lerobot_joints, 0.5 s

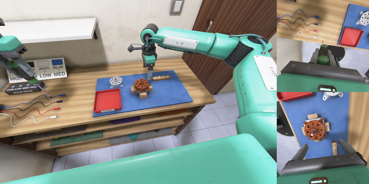R joints 96 35 -91 97 -85 92 -29, 605 -150 154, 0 0 -100, 100 1 0, 108. L joints 109 64 -83 111 -73 109 49, 493 348 302, 0 0 -100, -2 -100 0, 29. Torso joints 559. Base. Head -10 50. Camera 131 -12 545, 63 -11 -77, -17 -98 0
{"right_j1.pos": 95.6, "right_j2.pos": 35.3, "right_j3.pos": -90.9, "right_j4.pos": 96.8, "right_j5.pos": -85.5, "right_j6.pos": 91.9, "right_j7.pos": -28.9, "right_grip.pos": 98, "left_j1.pos": 109.1, "left_j2.pos": 64.2, "left_j3.pos": -82.9, "left_j4.pos": 110.8, "left_j5.pos": -72.9, "left_j6.pos": 109.3, "left_j7.pos": 49.1, "left_grip.pos": 26, "t1.pos": 558.9, "forward.pos": 0.0, "left.pos": 0.0, "turn_left.pos": 0.0, "pan.pos": -10.0, "tilt.pos": 49.9}

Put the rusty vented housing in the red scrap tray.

{"right_j1.pos": 94.9, "right_j2.pos": 32.5, "right_j3.pos": -90.7, "right_j4.pos": 100.8, "right_j5.pos": -85.7, "right_j6.pos": 91.2, "right_j7.pos": -22.1, "right_grip.pos": 98, "left_j1.pos": 109.1, "left_j2.pos": 64.2, "left_j3.pos": -82.9, "left_j4.pos": 110.8, "left_j5.pos": -72.9, "left_j6.pos": 109.3, "left_j7.pos": 49.1, "left_grip.pos": 0, "t1.pos": 559.0, "forward.pos": 0.0, "left.pos": 0.0, "turn_left.pos": 0.0, "pan.pos": -10.0, "tilt.pos": 49.9}
